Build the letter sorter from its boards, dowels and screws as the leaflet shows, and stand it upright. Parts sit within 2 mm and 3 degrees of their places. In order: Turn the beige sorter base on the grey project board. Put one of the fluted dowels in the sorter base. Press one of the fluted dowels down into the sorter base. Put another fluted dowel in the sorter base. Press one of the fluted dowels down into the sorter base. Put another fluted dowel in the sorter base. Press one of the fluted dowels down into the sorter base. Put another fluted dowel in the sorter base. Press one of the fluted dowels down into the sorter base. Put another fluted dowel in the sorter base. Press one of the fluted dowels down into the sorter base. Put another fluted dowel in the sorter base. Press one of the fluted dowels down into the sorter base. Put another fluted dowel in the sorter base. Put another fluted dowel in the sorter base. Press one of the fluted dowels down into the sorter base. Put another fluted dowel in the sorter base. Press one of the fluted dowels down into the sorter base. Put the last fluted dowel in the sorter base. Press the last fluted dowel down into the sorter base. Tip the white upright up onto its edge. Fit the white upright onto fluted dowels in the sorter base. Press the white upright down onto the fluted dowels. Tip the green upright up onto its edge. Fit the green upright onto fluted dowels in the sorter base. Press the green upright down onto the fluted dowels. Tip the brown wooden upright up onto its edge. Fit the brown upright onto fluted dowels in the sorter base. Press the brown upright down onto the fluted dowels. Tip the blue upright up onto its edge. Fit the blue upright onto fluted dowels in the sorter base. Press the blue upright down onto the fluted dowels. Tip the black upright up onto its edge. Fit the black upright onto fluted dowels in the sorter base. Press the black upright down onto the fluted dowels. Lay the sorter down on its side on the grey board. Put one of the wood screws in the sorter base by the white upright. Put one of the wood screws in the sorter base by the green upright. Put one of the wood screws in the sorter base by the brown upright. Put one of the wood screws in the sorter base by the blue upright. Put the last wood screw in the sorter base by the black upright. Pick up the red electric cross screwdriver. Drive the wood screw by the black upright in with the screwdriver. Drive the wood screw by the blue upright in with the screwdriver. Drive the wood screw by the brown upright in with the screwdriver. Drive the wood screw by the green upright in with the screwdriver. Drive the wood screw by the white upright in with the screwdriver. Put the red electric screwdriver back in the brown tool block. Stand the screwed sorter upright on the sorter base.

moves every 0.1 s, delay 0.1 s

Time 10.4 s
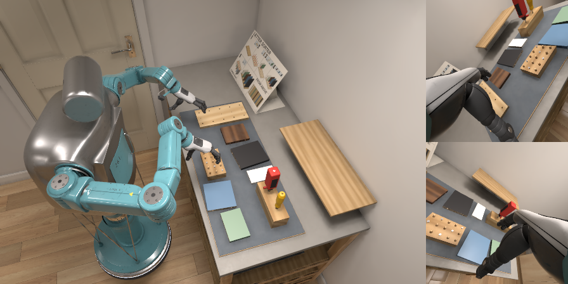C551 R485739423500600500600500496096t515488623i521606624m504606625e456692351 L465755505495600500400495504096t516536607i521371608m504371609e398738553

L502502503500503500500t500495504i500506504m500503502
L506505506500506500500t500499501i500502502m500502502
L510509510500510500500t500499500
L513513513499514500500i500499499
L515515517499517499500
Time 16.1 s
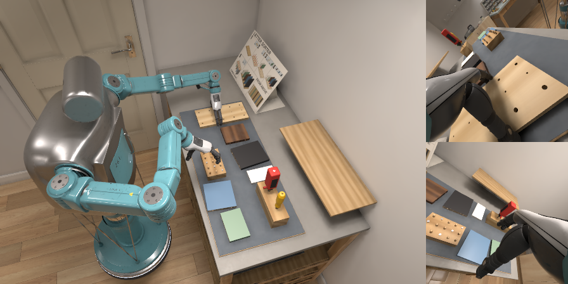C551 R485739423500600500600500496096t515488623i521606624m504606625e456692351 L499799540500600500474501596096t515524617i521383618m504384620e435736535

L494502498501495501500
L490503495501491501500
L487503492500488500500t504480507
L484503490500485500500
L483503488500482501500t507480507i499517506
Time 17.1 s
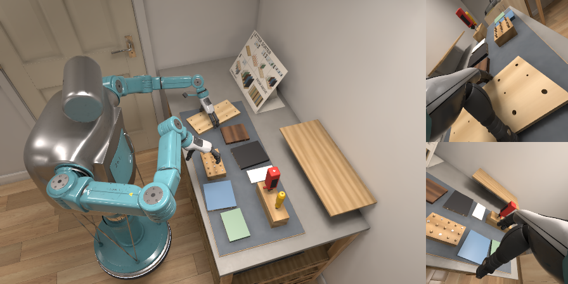C551 R485739423500600500600500496096t515488623i521606624m504606625e456692351 L488799533500600501436499577096t513524616i521384618m505383620e405746546

L487504486499481500500t508480506i498516505m499511502
L488504486499481500500
L489504485499481500500
L491504485499481500500
L492504485499481500500
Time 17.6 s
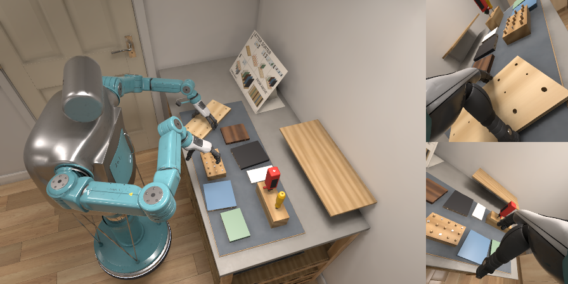C551 R485739423500600500600500496096t515488623i521606624m504606625e456692351 L483799526500600501415499553096t515523617i521383618m504383619e393747548

L493504484499481500500
L494504484499481500500
L495504484499481500500
L495504485499481500500
L497504484499481500500
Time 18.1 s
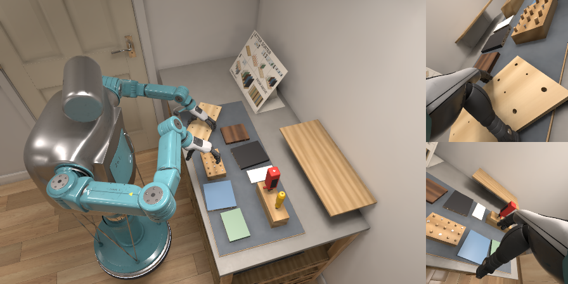C551 R485739423500600500600500496096t515488623i521606624m504606625e456692351 L480799519499600500403499524096t515523617i521383618m504383619e387753544

L498504484500481500500
L500504484500480500500
L501504484499480499500
L502504485499482499500
L502504487500484500500
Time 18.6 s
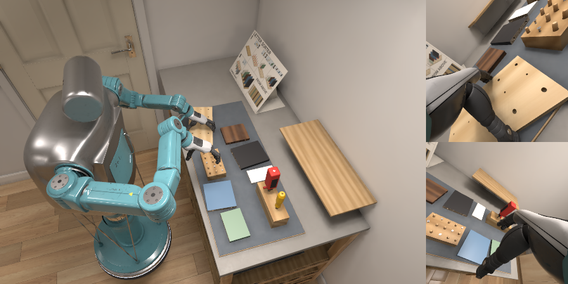C551 R485739423500600500600500496096t515488623i521606624m504606625e456692351 L479799512500600500400500492096t515523616i521383618m504383619e387763533

L502504490500488500500
L502504492500491499500
hold
Lt502485506i499512505m499509503
Lt502495502i500504502m500503501
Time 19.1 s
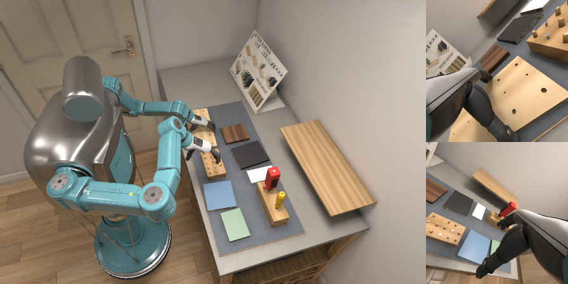C551 R485739423500600500600500496096t515488623i521606624m504606625e456692351 L480799508500600500403500476096t514523616i521383618m504383619e390768526

Lt501500500i500499500m500500499
Lt501501499i500499499m500499499
Lt502503498i500499499m500499499
Lt500503498i500499498m500499498
Lt500506496i500495496m500494495
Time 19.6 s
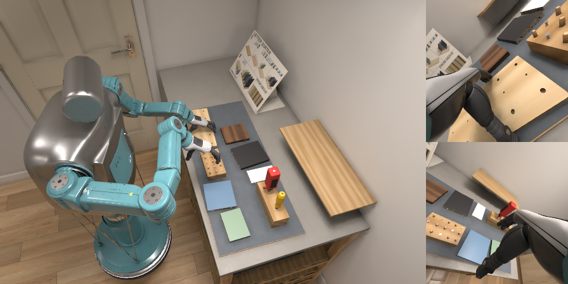C551 R485739423500600500600500496096t515488623i521606624m504606625e456692351 L480799508500600500403500475096t513525615i521380616m504380618e390768525

Lt502508493i500492493m500492493
Li500494495
Lt501502497
L500499500
L500495500t500499501i500501500
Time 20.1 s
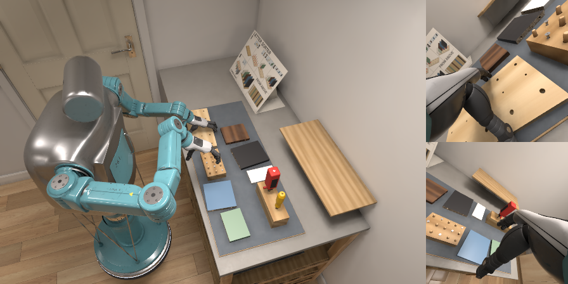C551 R485739423500600500600500496096t515488623i521606624m504606625e456692351 L480800507500600500403500474096t515534608i521373609m504372611e389768525

L500490500m500501500
L500483500
L500478500
L500480500
L500486500
